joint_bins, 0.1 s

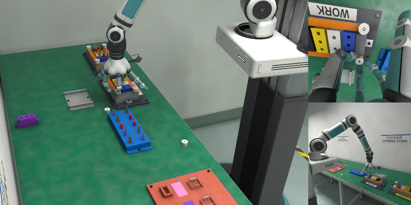R joints 16 48 103 0 29 -66, 560 -141 70, 0 0 -100, 64 77 0, 27, tips 0 -21 146, 113 -37 129, 12 17 146, -13 18 146, -112 -37 130. Torso joints 783. Base. Camera 797 1233 884, -23 -81 -53, -97 26 3

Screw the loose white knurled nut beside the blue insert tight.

129 128 129 131 127 85 45 128 128 128 128 128 128 128 128 128 128 128 128 128 128 128 128 128 128 128
